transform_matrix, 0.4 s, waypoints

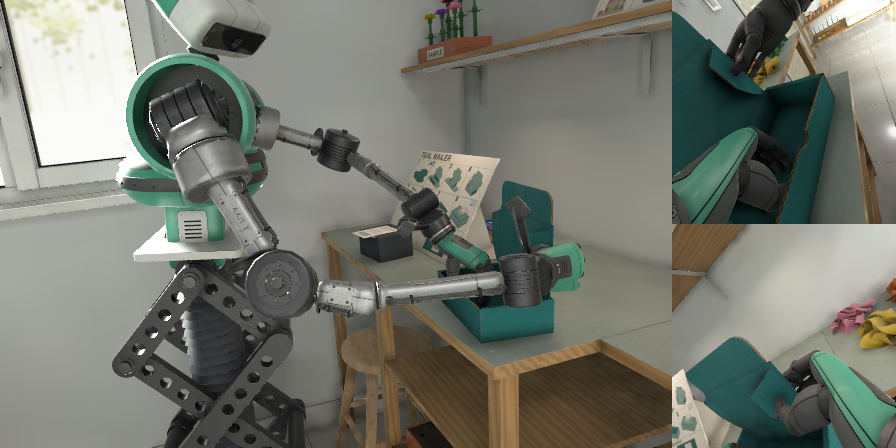R 596 -206 139, 10 96 -25, 99 -10 3, 11, tips 16 39 120, 20 65 124, 4 67 123, -12 68 122, -27 70 109. L 506 -91 19, 2 -2 -100, -74 68 -3, 18, tips 15 -31 125, 21 -63 125, 4 -64 125, -12 -63 122, -28 -66 109. Base. Camera 180 -1002 422, 7 97 -23, 99 -9 -9
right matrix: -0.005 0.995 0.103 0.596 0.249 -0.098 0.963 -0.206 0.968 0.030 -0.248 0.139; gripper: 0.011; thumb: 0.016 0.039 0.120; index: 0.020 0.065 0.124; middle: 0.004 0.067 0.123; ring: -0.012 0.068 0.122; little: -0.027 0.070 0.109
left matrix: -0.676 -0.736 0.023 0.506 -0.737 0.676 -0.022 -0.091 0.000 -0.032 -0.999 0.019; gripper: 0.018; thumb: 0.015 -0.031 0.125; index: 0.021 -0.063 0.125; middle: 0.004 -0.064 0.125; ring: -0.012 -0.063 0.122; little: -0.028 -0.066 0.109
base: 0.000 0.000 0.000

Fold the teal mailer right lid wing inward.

right matrix: -0.020 0.999 0.041 0.601 0.254 -0.035 0.967 -0.198 0.967 0.030 -0.253 0.138; gripper: 0.000; thumb: 0.017 0.049 0.118; index: 0.021 0.052 0.122; middle: 0.004 0.060 0.124; ring: -0.012 0.061 0.122; little: -0.027 0.063 0.109
left matrix: -0.676 -0.737 0.026 0.506 -0.737 0.676 -0.022 -0.089 -0.001 -0.035 -0.999 0.002; gripper: 0.021; thumb: 0.017 -0.028 0.126; index: 0.021 -0.064 0.125; ring: -0.012 -0.064 0.122
